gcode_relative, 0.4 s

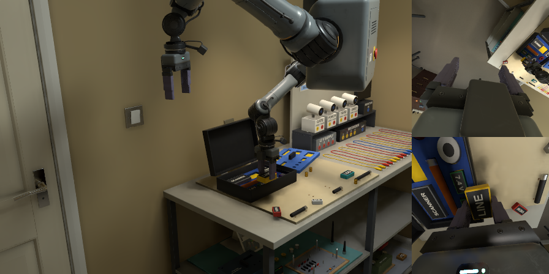R 307 -158 113, 0 0 -100, -93 37 0, 47. L 448 291 545, 0 0 -100, 0 -100 0, 94. Base. Camera -228 1445 803, 43 -85 -29, -90 -44 -4

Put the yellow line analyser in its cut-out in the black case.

T1 G91 G1 X53.7 Y-74.6 Z-2.5 A0.0 B0.0 C0.0 S36.1
